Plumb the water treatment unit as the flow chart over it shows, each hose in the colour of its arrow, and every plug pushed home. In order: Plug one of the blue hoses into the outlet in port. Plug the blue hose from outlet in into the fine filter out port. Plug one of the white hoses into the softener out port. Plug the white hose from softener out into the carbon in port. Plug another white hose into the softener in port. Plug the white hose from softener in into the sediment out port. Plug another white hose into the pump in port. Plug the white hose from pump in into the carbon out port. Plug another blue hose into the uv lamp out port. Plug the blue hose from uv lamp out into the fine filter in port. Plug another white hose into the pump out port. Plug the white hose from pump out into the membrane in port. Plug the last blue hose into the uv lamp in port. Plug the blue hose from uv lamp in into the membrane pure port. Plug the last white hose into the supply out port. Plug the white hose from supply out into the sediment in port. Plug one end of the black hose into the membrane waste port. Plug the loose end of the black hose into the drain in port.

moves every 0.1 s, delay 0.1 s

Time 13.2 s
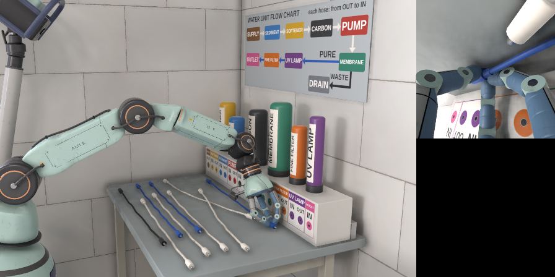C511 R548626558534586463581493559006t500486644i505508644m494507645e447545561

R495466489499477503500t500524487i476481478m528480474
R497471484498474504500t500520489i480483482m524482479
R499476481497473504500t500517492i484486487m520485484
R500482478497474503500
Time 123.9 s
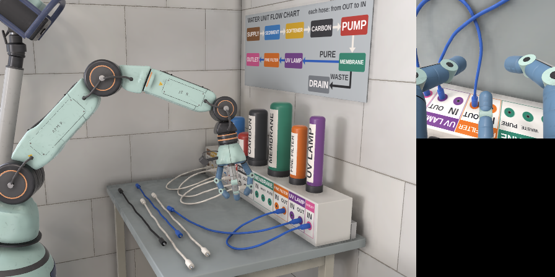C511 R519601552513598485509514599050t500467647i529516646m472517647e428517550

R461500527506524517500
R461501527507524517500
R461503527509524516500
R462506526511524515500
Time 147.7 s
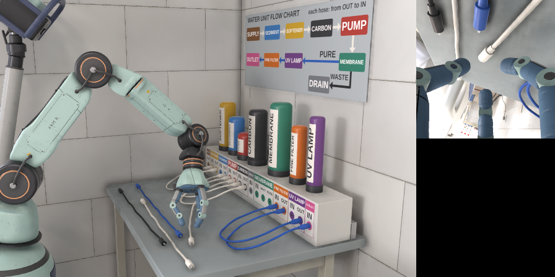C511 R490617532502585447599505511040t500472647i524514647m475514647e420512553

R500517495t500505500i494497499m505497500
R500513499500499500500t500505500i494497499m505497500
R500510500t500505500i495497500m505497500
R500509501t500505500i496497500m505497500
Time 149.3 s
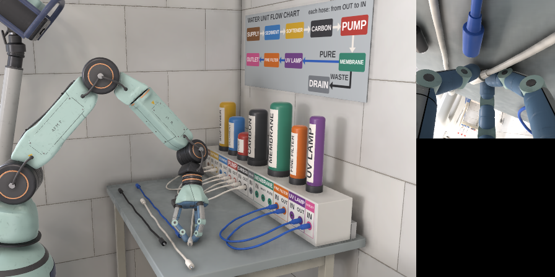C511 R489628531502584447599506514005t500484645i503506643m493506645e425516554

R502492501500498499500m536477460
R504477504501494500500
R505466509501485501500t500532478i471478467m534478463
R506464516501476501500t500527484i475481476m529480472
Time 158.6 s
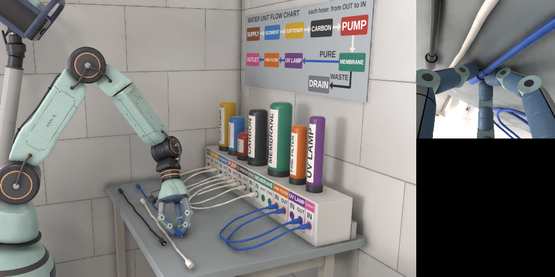C511 R479627544519585450590506544009t500482646i503505644m488507647e414509557

Rt500525485i476484477m530481473
Rt500525486i476484477m530481473
Rt500525485i476484476m530481472
Rt500526485i475484475m531481471
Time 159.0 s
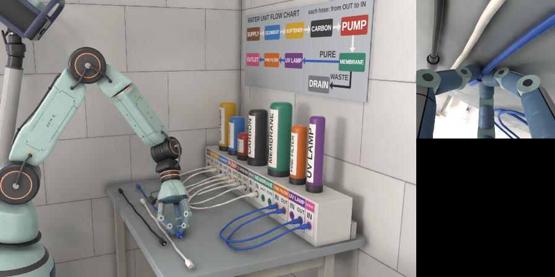C511 R479628543519585450590506543003t500484644i502503642m493506645e414509557

Rt500527484i474483474m532480470
Ri474483473m532480469
Rt500528483i473483472m533479468
R502499500t500528482i473482471m533479466
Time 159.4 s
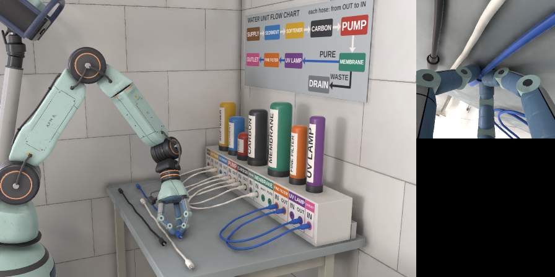C511 R479628543519584450590506543003t500485644i502503642m493506645e414509557

R503485500501498499500t500529481i472482469m534479465
R507470499500491500500t500527482i473482471m533479466
R514461498500481501500t500523487i477485478m529482474
R524463498500474502500t500522487i478485479m528482475
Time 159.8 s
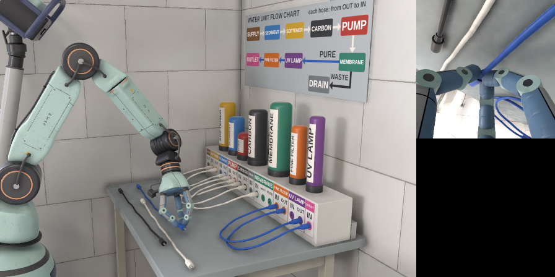C511 R481619543523585452585506552003t500485644i502503642m493506645e410506555

R533471498500471503500
R539479497499471503500
R541486497499472502500t500524486i476484477m530481473
R540492497499473502500
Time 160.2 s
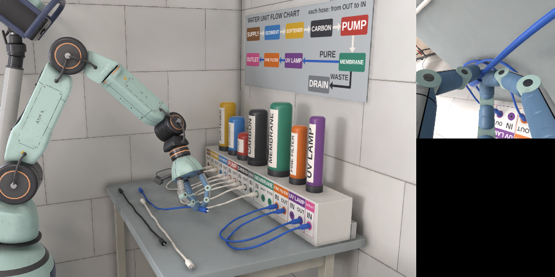C511 R496608543538586465556509582003t500485644i502503642m493506645e404502551

R537497497499475502500t500527483i473482472m533479468
R536499498499477501500t500530480i470481467m535478462
R533500499499478501500t500531478i469480464m537477459
R531501498498479501500
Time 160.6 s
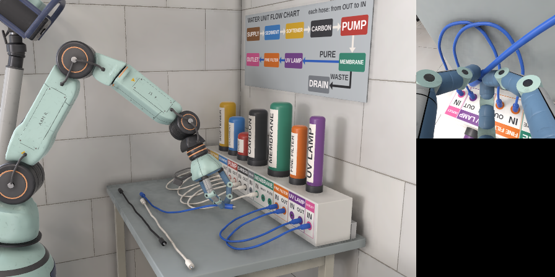C511 R513606542546586478524512596002t500486644i502503642m493506645e410505549

R530502498498480500500t500529480i470481467m535477462
R529503499499481500500t500527483i473482472m532479467
R528504499499481500500
R528505500499481500500t500524486i476484477m529481473
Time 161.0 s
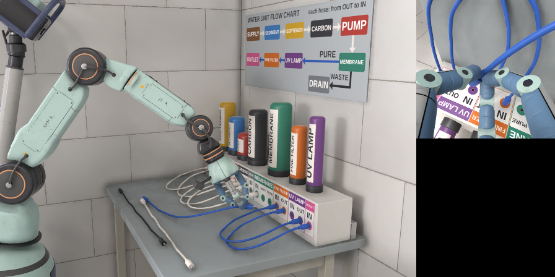C511 R526607542549586490495514599002t500486644i502503642m493506645e418510547

R529506500498481500500
R531509501498480500500t500522487i478485479m528482475
R532512502498478500500t500524485i476484476m530481472
R530514503498479500500t500527482i473482471m533479467
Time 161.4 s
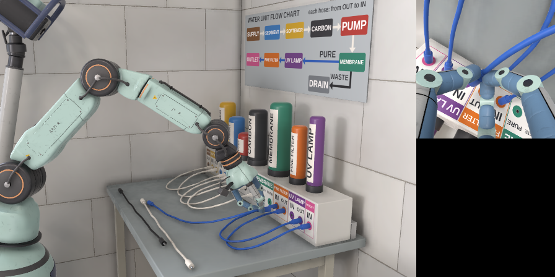C511 R539610543550587502467517593003t500485644i502503643m493506645e428517545

R525514504499483500500t500530479i470480466m535477462
R517511503500489499500t500531478i469480464m537476459
R507506502500495499500t500527482i472482470m533478466
R501501501t500522487i477485479m528481475
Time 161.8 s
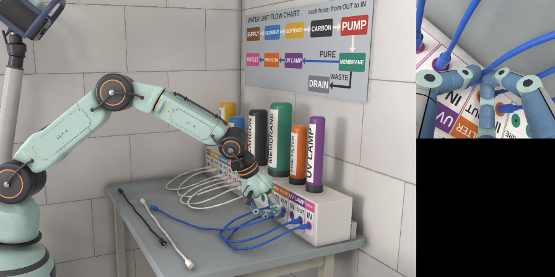C511 R548615545548587511448518583002t500486644i502503642m493506645e438527542

Ri478485479
R500500500
R501500500501502500500
R503501500502506501500
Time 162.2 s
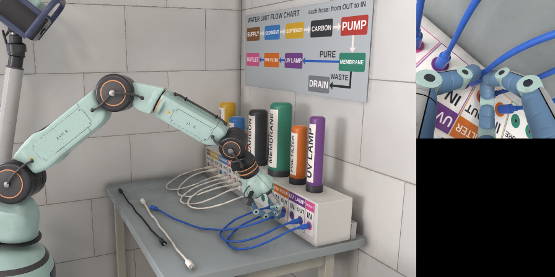C511 R548615545549587511448518583003t500485644i502503643m493506645e438527542

R505502500503509502500
R506502501504508502500
R506501501503505501500
R506500501
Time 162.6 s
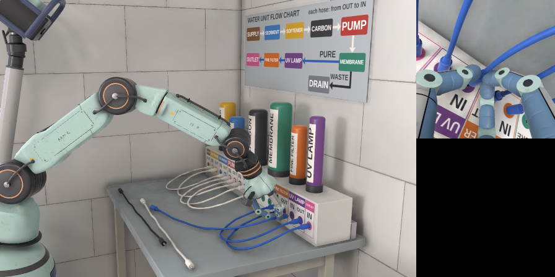C511 R550616545548587511457513589003t500485644i502503643m493506645e440529542

R505500502
R505500503
R505500502
R505500502
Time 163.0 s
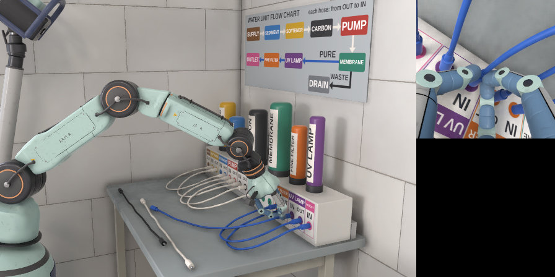C511 R553616546548587510458512590003t500485644i502503643m493506645e441531542

R506500502t500526484i474483474m531480470
R507500503t500529481i471481469m534478465
R506500503t500531478i469480464m536476459
hold
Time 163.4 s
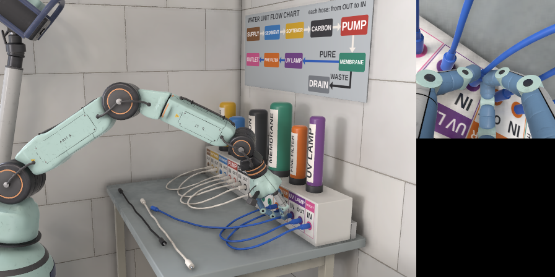C511 R554616546547587510458512590002t500486644i502503643m494507645e442533542

hold
R507501503
R509501504
R510500505
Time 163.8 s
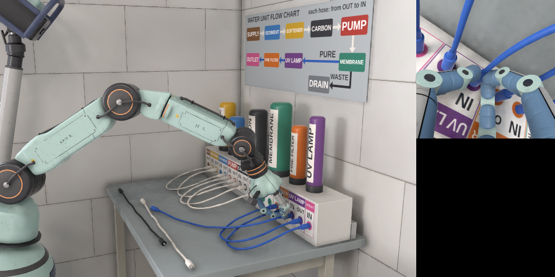C511 R554616546547588510458512590002t500486644i502503643m494507645e443533542

R509501505
R508500504500500499500t500529480i470481467m534477463
Rt500525484i473483473m531479469
Rt500522487i476484478m527481474
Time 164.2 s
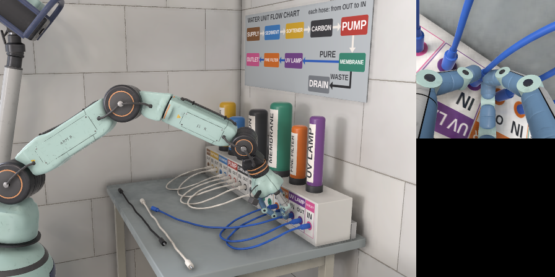C511 R555616547547588510458512590002t500486644i503503643m494507645e443534543

Rt500519490i480487482m523483479
Rt500515493i484489487m519485484
Rt500511495i488491491m515488489
Rt500507497i493494495m510491493
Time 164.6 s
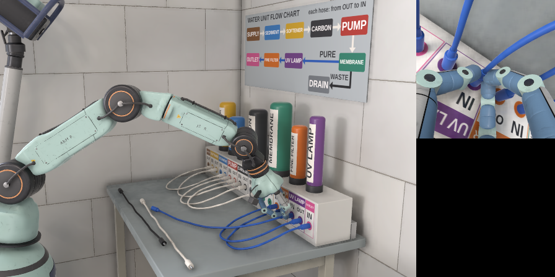C511 R555616547547588510459512590003t500486644i503504643m494507645e443534543

R508501504t500503499i498497498m505494496
Rt500501500i500498500m503495498
hold
hold
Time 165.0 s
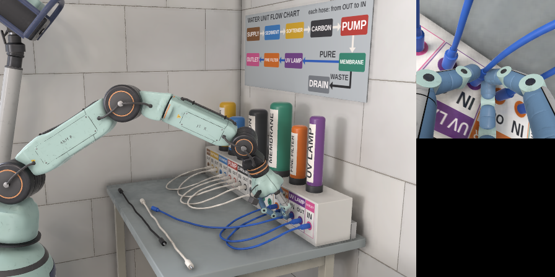C511 R555616547547588510459512590006t500484645i505505644m493508646e443534543

R501503501t500499500i502500500m498498499
R496502498t500491501i511506501m486504501
R496502498t500485501i519511501m479509501
R497500498t500486501i521511502m480510502
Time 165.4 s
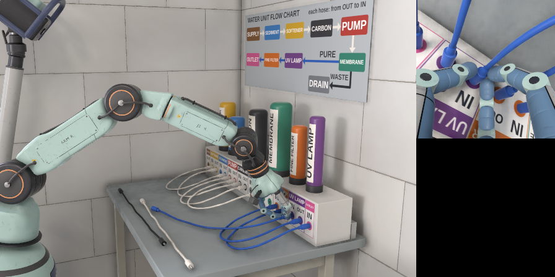C511 R555616547548587510458513590018t500478646i512508645m488508645e443534543

R492493498i513507501m485508501
R485485499500501501500t500497500m486506501
R473479502498506505500m489504501
R463476505497512509500m498501500
